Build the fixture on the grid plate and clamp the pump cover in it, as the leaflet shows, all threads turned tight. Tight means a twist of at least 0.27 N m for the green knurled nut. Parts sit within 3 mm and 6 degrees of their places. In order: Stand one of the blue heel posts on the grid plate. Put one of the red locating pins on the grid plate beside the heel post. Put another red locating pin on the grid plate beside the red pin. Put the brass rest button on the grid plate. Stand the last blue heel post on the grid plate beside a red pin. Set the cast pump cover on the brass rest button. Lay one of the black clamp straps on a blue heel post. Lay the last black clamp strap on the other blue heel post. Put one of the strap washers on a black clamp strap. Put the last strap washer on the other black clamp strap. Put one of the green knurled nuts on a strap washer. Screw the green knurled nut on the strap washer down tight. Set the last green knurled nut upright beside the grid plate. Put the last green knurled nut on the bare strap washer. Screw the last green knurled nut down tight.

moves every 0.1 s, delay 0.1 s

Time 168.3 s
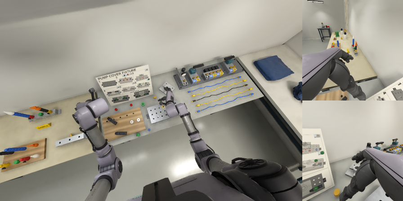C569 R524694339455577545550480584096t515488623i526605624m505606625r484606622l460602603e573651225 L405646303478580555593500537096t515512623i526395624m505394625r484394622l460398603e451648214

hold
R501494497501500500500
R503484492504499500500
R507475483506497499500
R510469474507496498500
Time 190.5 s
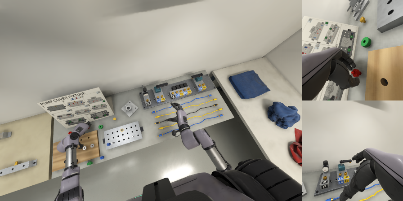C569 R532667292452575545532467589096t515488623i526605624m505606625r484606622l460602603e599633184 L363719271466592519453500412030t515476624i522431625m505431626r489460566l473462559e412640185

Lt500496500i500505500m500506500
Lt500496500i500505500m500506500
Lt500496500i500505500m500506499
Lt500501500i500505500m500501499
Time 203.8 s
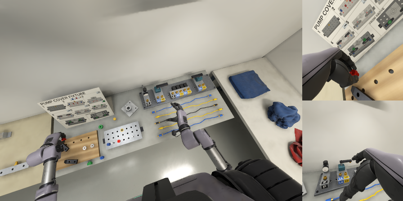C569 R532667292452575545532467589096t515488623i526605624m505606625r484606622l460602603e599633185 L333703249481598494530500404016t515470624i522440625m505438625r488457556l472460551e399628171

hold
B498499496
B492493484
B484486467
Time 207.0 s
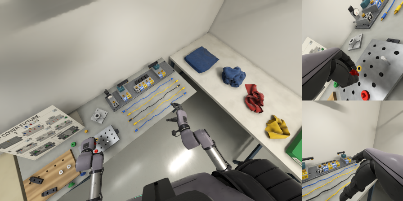C569 R528667296452575545532467589096t515488623i526605624m505606625r484606622l460602603e595633188 L391706244481598492537500407016t515470624i522440625m505438625r488457555l472460551e436640153

L533510495500499499500
L518515498
L506511499
hold
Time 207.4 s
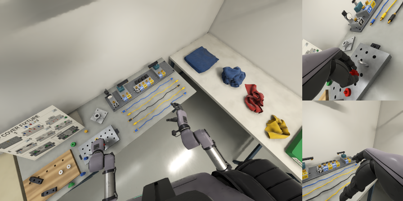C569 R528667296452575545532467589096t515488623i526605624m505606625r484606622l460602603e595633188 L404711243481598492538500407016t515470624i522440625m505438625r488457555l472460551e454642153

L500500500t501486496i499508497
Lt501489497i500507498m500506498
hold
hold
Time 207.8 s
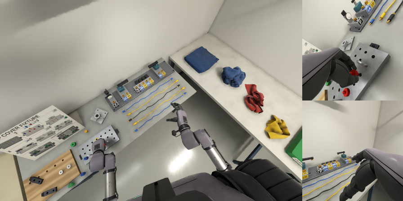C569 R528667296452575545532467589096t515488623i526605624m505606625r484606622l460602603e595633188 L404711243481598492538500407017t515471624i522440625m505438625r488457555l472460551e454642153

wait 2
L499500500
hold
L499500500
hold
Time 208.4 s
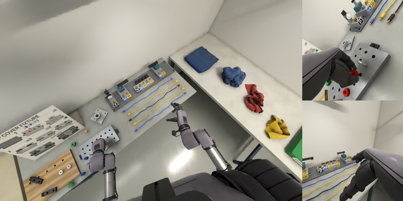C569 R528667296452575545532467589096t515488623i526605624m505606625r484606622l460602603e595633188 L404711243481598492538500407017t515471624i522440626m505438625r488457555l472460551e454642153

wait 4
L501504501
L501507502
L501507501
L500506500
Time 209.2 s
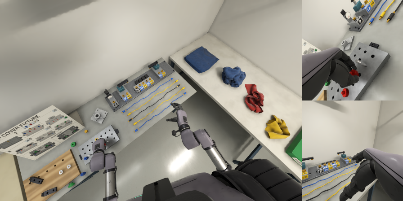C569 R528667296452575545532467589096t515488623i526605624m505606625r484606622l460602603e595633189 L404713243481598492538500407017t515471624i522440626m505438625r488457555l472460551e454642154

L500505500
L500504501
hold
hold
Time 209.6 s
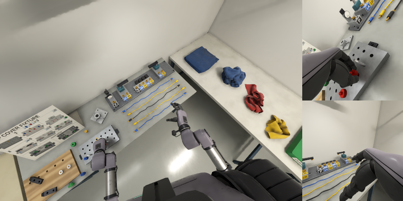C569 R528667296452575545532467589096t515488623i526605624m505606625r484606622l460602603e595633188 L404715243481598492538500407017t515471624i522440626m505438625r488457555l472460551e454643155

hold
L500503500t500494499i500503499m500503499
L500506500t500499500i500501500m500501500
L500505500t500501500i500499500m500499500
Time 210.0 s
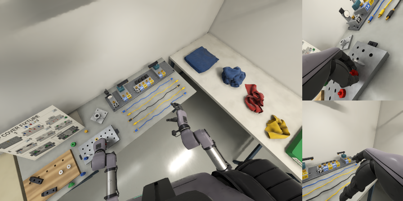C569 R528667296452575545532467589096t515488623i526605624m505606625r484606622l460602603e595633189 L404716243482598492538500407017t515471625i522440626m505438625r488457555l472460551e454643155

Li500499500
Lt500500499i500499500m500499500
Lt500501500i500498500m500499500
Lt500505500i501494500m500495500r500500501
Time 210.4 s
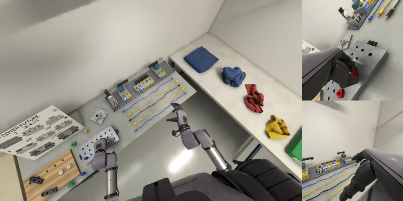C569 R528667296452575545532467589096t515488623i526605624m505606625r484606622l460602603e595633188 L404717243481598492538500407020t514473624i522438626m505436625r488457555l472460551e455643156

Lt500508500i501489500m500492500r500502505l500501504
Lt501505500i501492500r500503506l501503505
Lt501501500r500503507l501502506
Lm500499500r500501506l500501505
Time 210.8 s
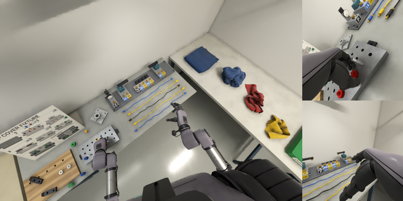C569 R528667296452575545532467589096t515488623i526605624m505606625r484606622l460602603e595633189 L404717243481598492538500407035t515479625i523429626m505429625r489460560l473462555e455643156

Lt500499500l500500504
hold
hold
L500490500r500500501
L497480501500499501500t500501500i500499500m500499500
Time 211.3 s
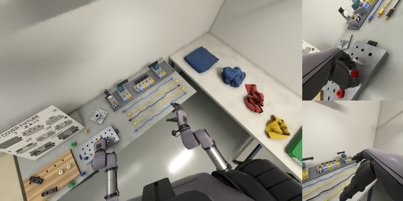C569 R528667296452575545532467589096t515488623i526605624m505606625r484606622l460602603e595633188 L404717243481598492538500407034t515478625i523429626m505428626r489460565l473462559e455643156

L485478508499497502500
L472482516498495503500
L463490522498494504500
L460497524498494505500
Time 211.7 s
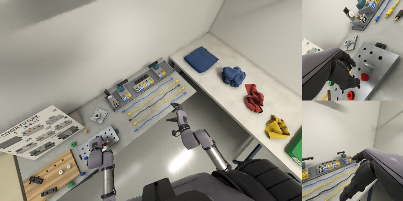C569 R533668294452575545531467589096t515488623i526605624m505606625r484606622l460602603e600634187 L402710244479597490542500409036t515479625i523428626m505428626r489460566l473462559e455645155

L457500525497493505500
L456500525497493505500
L457501524497493505500
L459501524497493505500
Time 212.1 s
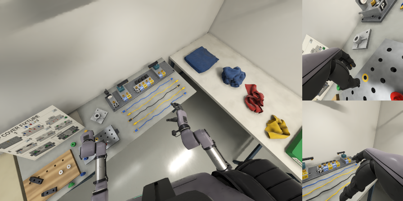C569 R528667296452575545532467589096t515488623i526605624m505606625r484606622l460602603e595633188 L379708257474595484550499414036t515479625i523428626m505428626r489460566l473462559e437647171

L458500525498493505500
L460502523498493505500
L473508515498496504500
L487514508499498502500
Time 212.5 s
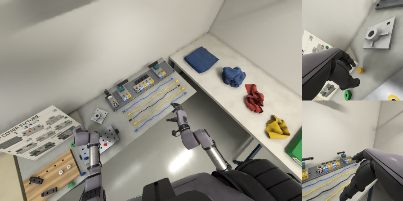C569 R528667296452575545532467589096t515488623i526605624m505606625r484606622l460602603e595633188 L361709266470593478559500419036t515479625i523428626m505428626r489460566l473462559e428648188

L497511502
hold
L500500500
hold
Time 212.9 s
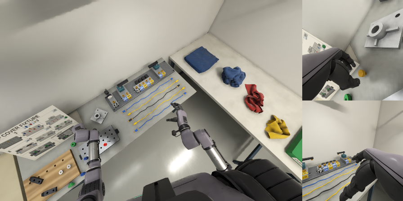C569 R528667296452575545532467589096t515488623i526605624m505606625r484606622l460602603e595633188 L358712268469592476561500421036t515479625i523428626m505428626r489460566l473462559e427648193

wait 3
L500509500
L500517500t500497500i500503500m500502500
L501520500t500494500i499506500m500506500
L501517500
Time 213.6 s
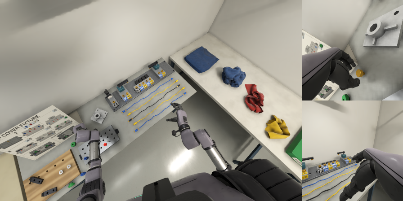C569 R528667296452575545532467589096t515488623i526605624m505606625r484606622l460602603e595633189 L358716268469592476561500420035t515479625i523428626m505428626r489460566l473462559e428648194

L500510501t500495500i499506500m500506500
L500503501t500495500i499506500m500506500
Lt500495500i499506500m500506500
Lt500495500i499507500m500506500
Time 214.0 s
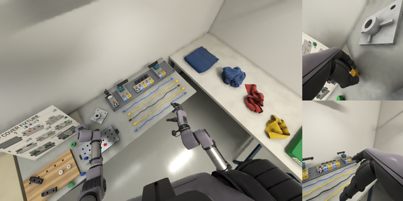C569 R528667296452575545532467589096t515488623i526605624m505606625r484606622l460602603e595633188 L358721269469592476561500420021t515472625i522436626m505435626r489460566l473462559e428648197

L500500499t500496499i500503499m500502499
Lt501488496i500506497m500504497r500499498l500500498
Lt502481494i499508497m500507496r500500497
Lt502480493i499509496m500508496l500500497
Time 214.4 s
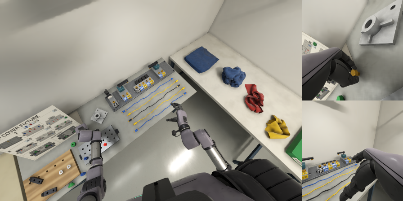C569 R528667296452575545532467589096t515488623i526605624m505606625r484606622l460602603e595633188 L358721269469592476561500420018t515471625i522438626m505438626r489460566l473462559e428648196

L500498500t502481494i499511497m500509497r500500497
L501491500r500500497l500500498
L504483497500501500500l500500498
L516482490500505500500m500509496r500500497l500500498
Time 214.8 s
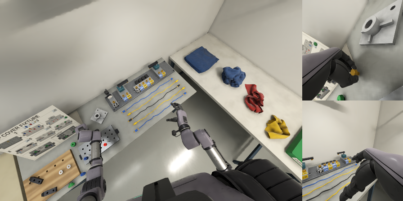C569 R528667296452575545532467589096t515488623i526605624m505606625r484606622l460602603e595633189 L358719268469592476561500420017t515470624i522438626m505438625r489460562l473462556e428648195

L529485481500509500500
L538490476500510500500r500499497l500499498
L539491475500511500500
L538491476500511500500
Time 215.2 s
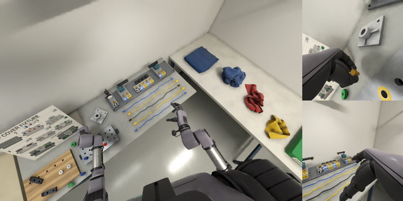C569 R528667296452575545532467589096t515488623i526605624m505606625r484606622l460602603e595633189 L369713262466592480552500414016t515470624i522439626m505438625r489460559l473462554e434649181

L535494478500510500500r500499498l500499498
L524503485500507500500
L512510492500504500500
L504509498
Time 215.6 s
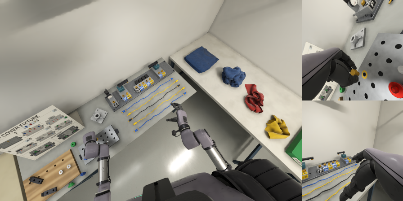C569 R529667296452575545532467589096t515488623i526605624m505606625r484606622l460602603e595633189 L383711253463592485539501408016t515470624i522439626m505438625r488458556l472461551e443647167

hold
L500501500500500499500
hold
hold
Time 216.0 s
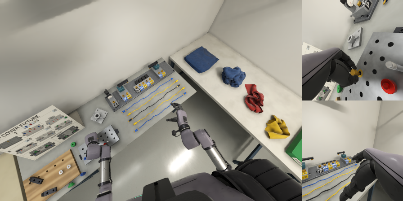C569 R528667296452575545532467589096t515488623i526605624m505606625r484606622l460602603e595633189 L384713252464592485538500407016t515470624i522439626m505438625r488458556l472461551e443647167

hold
hold
L500500502
L500501502501500499500
L500502502
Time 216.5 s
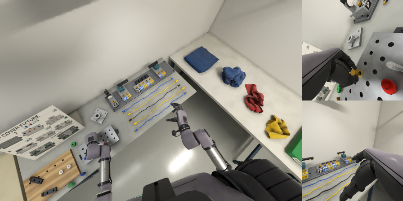C569 R528667296452575545532467589096t515488623i526605624m505606625r484606622l460602603e595633189 L384713253464592486538500407016t515470624i522439626m505438625r488458556l472461551e443647167

L500503500
L500504500
L500505500
hold
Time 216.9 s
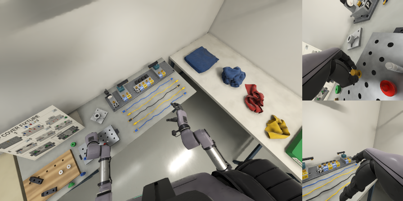C569 R528667296452575545532467589096t515488623i526605624m505606625r484606622l460602603e595633188 L384715253465593486538501407016t515470624i522439626m505438625r488458556l472461551e443647167

hold
hold
L500503500t502490498i500505499m500504499r500499500
L500505500t501500500i500501500m500501500r500500499
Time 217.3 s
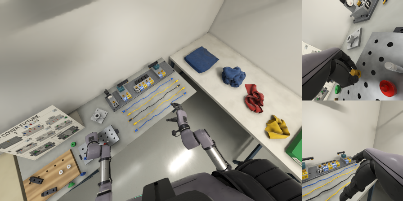C569 R528667296452575545532467589096t515488623i526605624m505606625r484606622l460602603e595633188 L384715253465593486538501407017t514470624i522439626m505438625r488458556l472461551e443647168

Lt500501500i500499500m500499500r500501500
Lr500501500
Lt499500500i500499500m500499500
Li500499500m500499500
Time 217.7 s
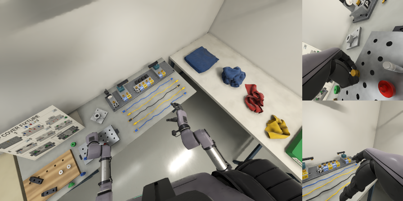C569 R528667296452575545532467589096t515488623i526605624m505606625r484606622l460602603e595633189 L384716253465593486538501407020t515473625i522437626m505437625r488459556l472461551e443647168

Lt500504499i501495499m500495499r500500501
Lt500507499i501491499m500492499r500501505l500501504
Lt501506500m500493500r500501505l501502505
Lt501502500r500502506l500501506
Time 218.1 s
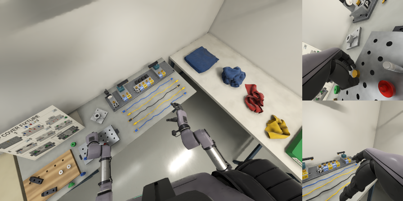C569 R528667296452575545532467589096t515488623i526605624m505606625r484606622l460602603e595633189 L384716253465593486538501407031t514477624i522431625m505431625r488459558l473461553e443647168

Li500499500r500500506l500501505
Lt500499500
Ll500500502
hold
